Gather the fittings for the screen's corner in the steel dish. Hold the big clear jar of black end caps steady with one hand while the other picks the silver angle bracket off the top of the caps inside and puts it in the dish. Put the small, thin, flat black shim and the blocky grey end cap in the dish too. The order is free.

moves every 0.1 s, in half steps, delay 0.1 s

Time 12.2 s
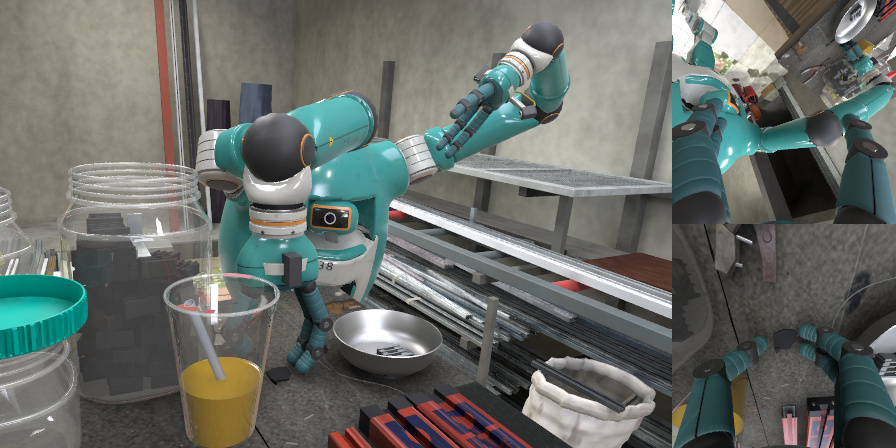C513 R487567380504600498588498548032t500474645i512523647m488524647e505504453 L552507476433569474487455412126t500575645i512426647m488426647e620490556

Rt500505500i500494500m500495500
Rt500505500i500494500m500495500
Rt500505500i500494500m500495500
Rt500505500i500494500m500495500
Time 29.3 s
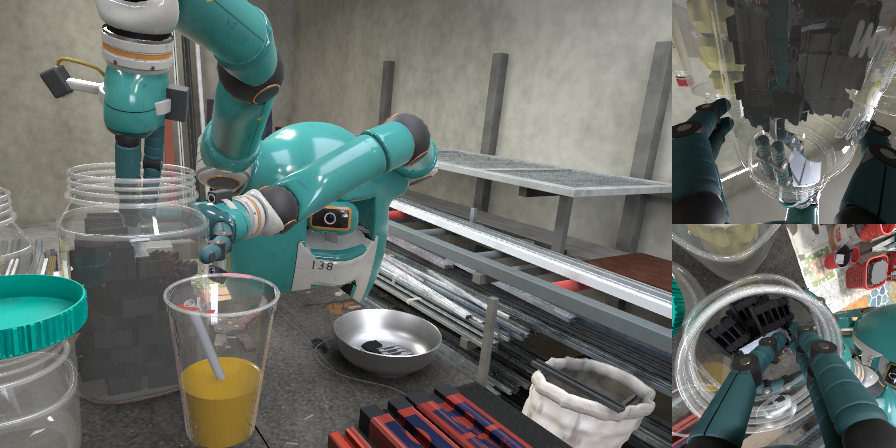C513 R447526383484594530492468595004t500494652i512515656m488514656e470488438 L451538385450500413587500450126t500587638i512434647m488434647e532512482

R501514498502500501500t500498500
Rt500498500
hold
hold
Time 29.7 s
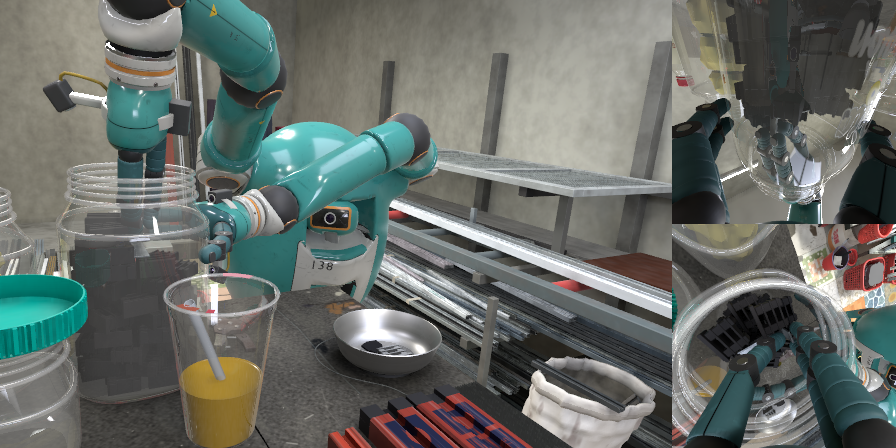C513 R447529383483593531491467594004t500493652i512515656m488514656e471490437 L451538385450500413587500450126t500587638i512434647m488434647e532512482

hold
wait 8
R500500500
R501498498
hold
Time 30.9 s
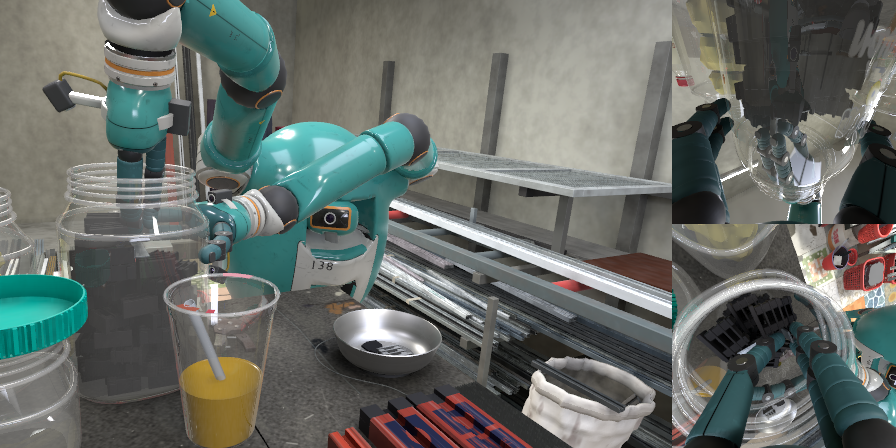C513 R447529383483593532491467594005t500492652i512515656m488514656e471490437 L451538385450500413587500450126t500587638i512434647m488434647e532512482

hold
hold
Rt500497500
hold
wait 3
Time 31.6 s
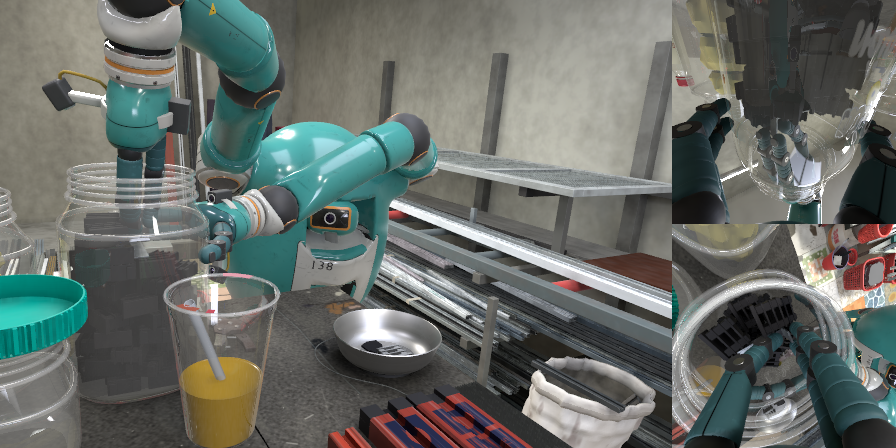C513 R447528383483593532491467594008t500490652i512515656m488514656e470490437 L451538385450500413587500450126t500587638i512434647m488434647e532512482

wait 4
R504502499500502500500 Lt500493504i500509502m500508502
R506504500498502499500
R504504499498502499500
hold
